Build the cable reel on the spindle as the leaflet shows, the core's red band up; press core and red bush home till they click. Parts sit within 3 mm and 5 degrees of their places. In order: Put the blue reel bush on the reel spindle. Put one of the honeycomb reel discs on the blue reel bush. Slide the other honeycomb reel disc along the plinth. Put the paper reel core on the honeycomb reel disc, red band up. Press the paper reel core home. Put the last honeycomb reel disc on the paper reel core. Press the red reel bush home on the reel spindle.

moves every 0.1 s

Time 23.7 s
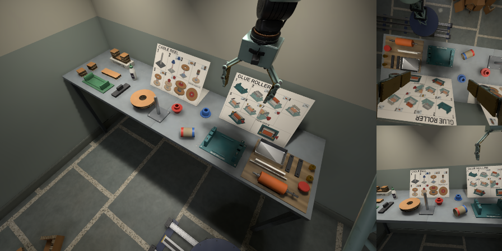C553 R560627392500600500416500554176e556463305

hold
B500505500
B500517500
B500532500
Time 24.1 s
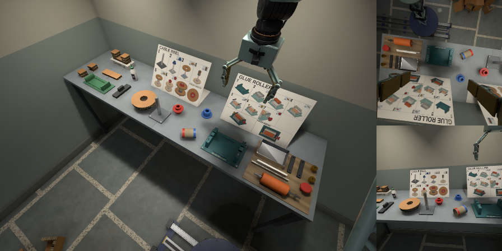C553 R560627392499600501416499554176e557463304

B500544500
B500548500
B500543500
B500530500
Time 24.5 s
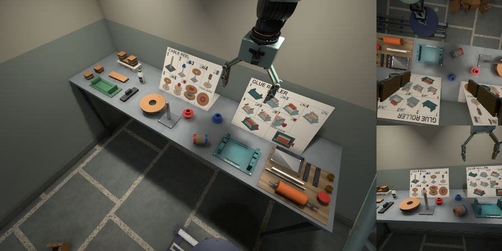C553 R561627391500600500416500554176e558462303

B500513500
hold
hold
hold
